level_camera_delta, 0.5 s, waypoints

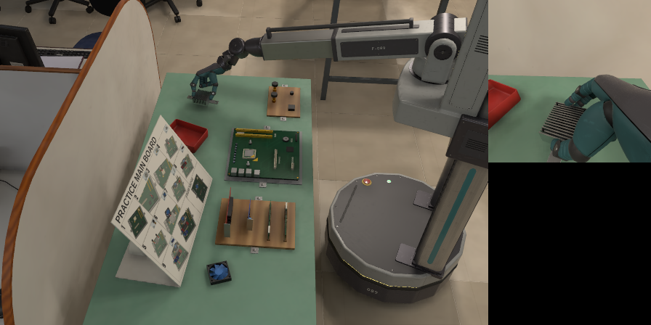R -166 1175 1543, -18 78 -60, -95 2 31, 54, tips 15 12 123, 24 81 123, 6 81 123, -8 29 70, -16 30 60. Base. Camera 1228, 0 71 71, 100 0 0

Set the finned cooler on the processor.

R563463399512550492485t502531492i499482498m499482496r500500495l500501497 B500500500
